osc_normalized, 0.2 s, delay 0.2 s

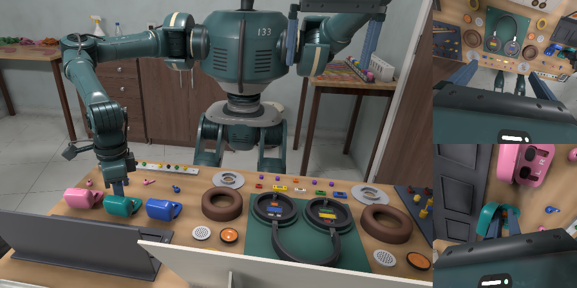R 520 -239 831, 0 0 -100, -86 -52 0, 14. L 494 175 1168, 0 0 -100, 0 -100 0, 110. Base. Camera 1017 75 1268, -87 -15 -47, -17 99 1

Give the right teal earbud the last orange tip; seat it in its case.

[0.000, 0.000, 0.000, 0.000, 0.000, 0.000, 0.57, 0.000, 0.000, 0.000, 0.000, 0.000, 0.000, -1.00, 0.000, 0.000, 0.000]
